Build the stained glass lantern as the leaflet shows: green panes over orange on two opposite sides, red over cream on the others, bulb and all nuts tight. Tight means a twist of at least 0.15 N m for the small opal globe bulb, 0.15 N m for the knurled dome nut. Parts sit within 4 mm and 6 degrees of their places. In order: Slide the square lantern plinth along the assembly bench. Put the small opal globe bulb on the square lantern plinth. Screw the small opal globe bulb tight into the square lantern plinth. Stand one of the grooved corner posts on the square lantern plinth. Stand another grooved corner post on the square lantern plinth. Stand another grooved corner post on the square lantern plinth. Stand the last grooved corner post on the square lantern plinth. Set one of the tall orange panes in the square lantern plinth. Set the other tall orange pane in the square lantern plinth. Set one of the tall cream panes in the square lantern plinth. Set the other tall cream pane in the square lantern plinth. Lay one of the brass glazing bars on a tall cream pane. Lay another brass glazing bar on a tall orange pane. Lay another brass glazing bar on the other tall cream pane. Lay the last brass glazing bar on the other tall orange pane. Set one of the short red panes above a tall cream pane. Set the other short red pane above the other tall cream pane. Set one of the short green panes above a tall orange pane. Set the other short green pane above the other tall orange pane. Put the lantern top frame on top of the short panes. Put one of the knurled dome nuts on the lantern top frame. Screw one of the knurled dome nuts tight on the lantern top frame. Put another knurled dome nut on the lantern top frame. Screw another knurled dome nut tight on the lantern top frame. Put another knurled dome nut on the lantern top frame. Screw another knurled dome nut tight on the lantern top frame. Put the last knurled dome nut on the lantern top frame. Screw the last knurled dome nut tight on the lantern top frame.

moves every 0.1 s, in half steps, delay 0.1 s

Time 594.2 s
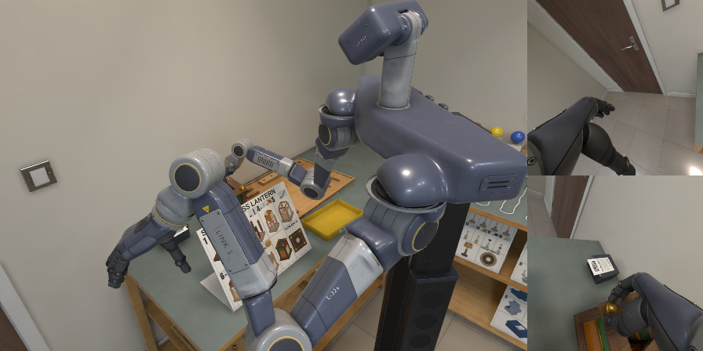C529 R445688543500600500402500522018t515530624i524563625m507562625r490543556l478542551e539660514 L443614367500600500600500506096t515512623i521394624m504394625r487393622l472396602e499626336

R501500499500584500500
R501500499501588499500
R501500499501590499500e458492498
R501500499501592499500
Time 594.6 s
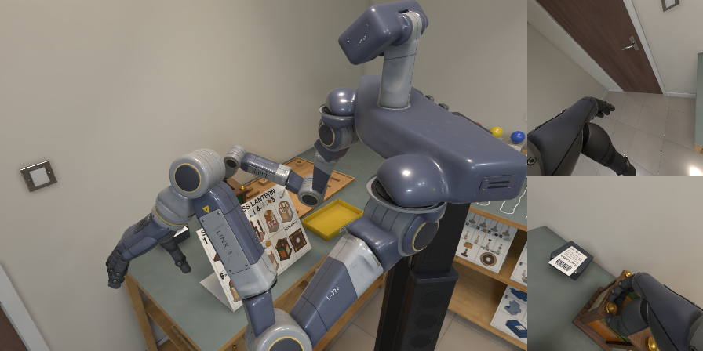C529 R445688543500600500430500571018t515530624i524563625m507562625r490543556l478542551e536663507 L443614367500600500600500506096t515512623i521394624m504394625r487393622l472396602e499626336

R503500500500594500500
R501498501500592500500
R501498501500588497500
R503500500500584497500e422456506
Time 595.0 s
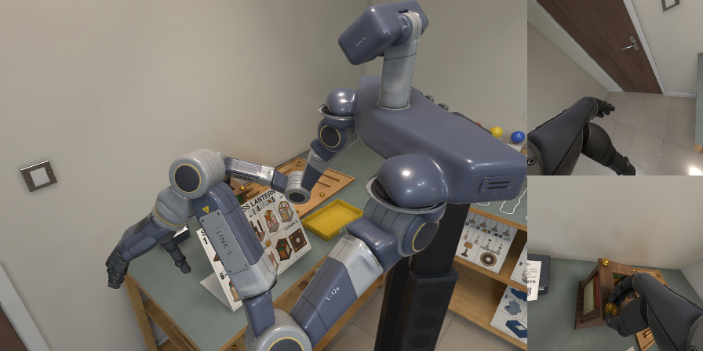C529 R445688543499600500500500600018t514529624i524563625m507562625r490543556l478542551e523659507 L443614367500600500600500506096t515512623i521394624m504394625r487393622l472396602e499626336

R503498500499578499500t503511497
R503498500499564499500
R503498500499548499500
R503498500499530499500
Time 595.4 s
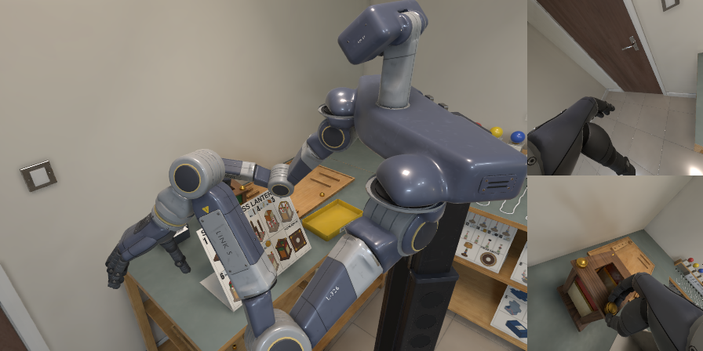C529 R445688542500600500550500586018t514529624i524563625m507562625r490543556l478542551e509651507 L443614367500600500600500506096t515512623i521394624m504394625r487393622l472396602e499626336

R503498500499516499500
R503498500499508499500
Rt502508498i499497499m499498499
hold
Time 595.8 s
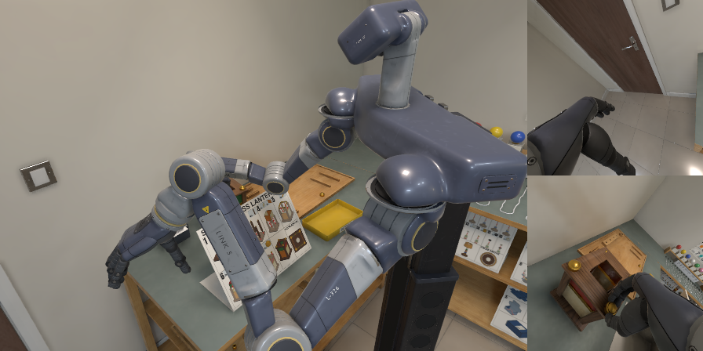C529 R445688542500600500560500580018t515529624i524563625m507562625r490543556l478542551e505648506 L443614367500600500600500506096t515512623i521394624m504394625r487393622l472396602e499626336

hold
R503498500500496500500t501504499i500498500m500499500
R503498500500490500500t500499500i500499500m501500500
R503498500500480500500t500498500i500501500m501501500
